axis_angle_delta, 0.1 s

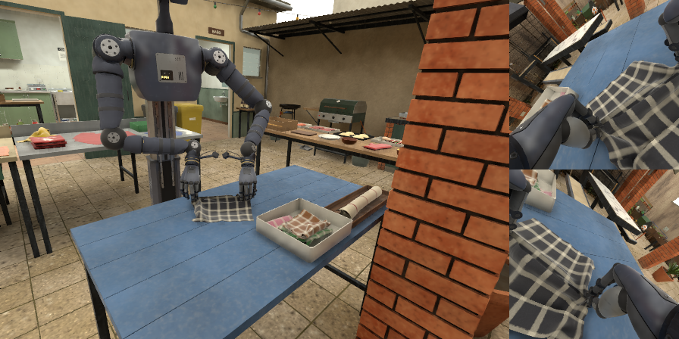R 317 6 48, 3 -3 -100, 89 -46 4, 0, tips 16 41 123, 22 48 125, 8 51 126, -13 46 122, -28 49 109. L 425 184 49, 5 -3 -100, -83 55 -6, 0, tips 14 -37 125, 22 -50 125, 2 -48 126, -13 -47 122, -27 -49 109. Base. Camera 1284 -370 529, -77 55 -32, 56 82 4

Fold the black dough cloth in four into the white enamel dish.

right position: 0.2 -0.1 2.8; rotation: -0.31 -0.95 0.04 0.3; gripper: 0.0; thumb: 0.5 3.5 -2.1; index: -0.4 -2.3 -1.2; middle: -0.3 -1.3 -0.7; ring: 0.0 0.1 0.0; little: 0.0 0.1 0.0
left position: 0.1 -0.1 2.7; rotation: -0.21 -0.61 0.77 0.5; thumb: 0.7 -4.3 -2.4; index: -0.5 2.4 -1.3; middle: 0.3 1.2 -0.7; ring: 0.0 0.0 0.0; little: 0.0 0.0 0.0
base: 0.0 0.0 0.0
